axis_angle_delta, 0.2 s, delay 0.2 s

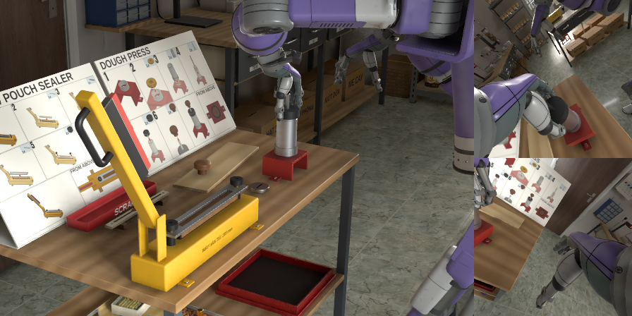R 372 -196 174, 0 0 -100, 100 0 0, 96, tips 15 -12 123, 21 106 124, 4 106 125, -13 107 122. L 424 69 158, -1 1 -100, -12 99 1, 63, tips 15 -8 125, 24 -86 125, 6 -86 125, -10 -40 66. Base. Camera -506 1616 737, 53 -77 -36, -82 -57 1

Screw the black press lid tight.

right position: 0.0 0.0 0.0
left position: -0.2 0.0 0.0; rotation: 0.01 0.00 1.00 24.5; thumb: 0.0 0.0 0.0; index: -0.1 -0.1 0.0; middle: 0.0 0.1 0.0; ring: 0.0 0.0 0.0
base: 0.0 0.0 0.0
